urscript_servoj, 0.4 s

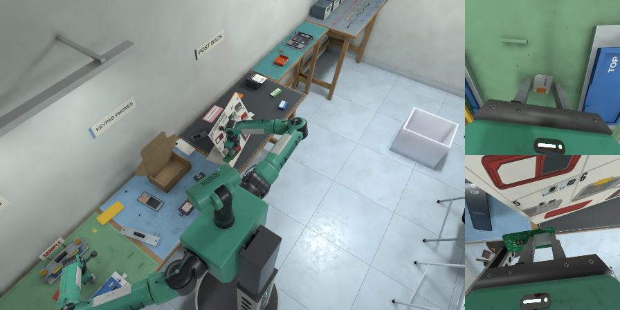R joints 24 94 -40 114 88 -75 18, 416 -533 152, -1 0 -100, 6 -100 0, 32. L joints 87 59 -120 83 -88 58 -78, 590 477 12, 0 1 -100, -98 20 0, 47. Torso joints 733. Base. Camera -298 387 1622, 38 -48 -79, -80 -59 -2
servoj([0.4229, 1.6453, -0.6932, 1.9926, 1.5272, -1.3017, 0.3228]) # right
rq_move(182) # right
servoj([1.5189, 1.0244, -2.0929, 1.4418, -1.5299, 1.0049, -1.3567]) # left
rq_move(147) # left
set_torso([0.733])
set_base([0.000, 0.000, 0.0000])

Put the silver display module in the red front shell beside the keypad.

rq_move(185) # right
servoj([1.5199, 1.0249, -2.0923, 1.4425, -1.5298, 1.0074, -1.3568]) # left
rq_move(177) # left
set_base([0.000, 0.000, 0.0004])
